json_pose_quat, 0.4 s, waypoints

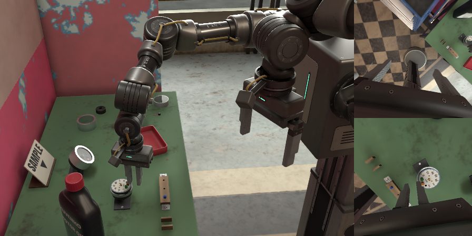R 573 -43 87, 1 0 -100, 91 -42 1, 19. L 331 281 418, 0 0 -100, 34 -94 0, 110. Base. Camera 618 833 862, -17 -82 -54, -98 21 -1
{"right": {"position": [0.573, -0.043, 0.087], "rotation": [0.002, 0.844, 0.536, 0.004], "gripper": 0.019}, "left": {"position": [0.331, 0.281, 0.418], "rotation": [0.002, 0.985, 0.173, -0.002], "gripper": 0.110}, "base": [0.000, 0.000, 0.000]}

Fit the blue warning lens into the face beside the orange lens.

{"right": {"position": [0.494, -0.027, 0.060], "rotation": [-0.001, 0.827, 0.562, 0.004]}, "left": {"position": [0.330, 0.280, 0.418], "rotation": [-0.001, 0.985, 0.170, 0.002]}}
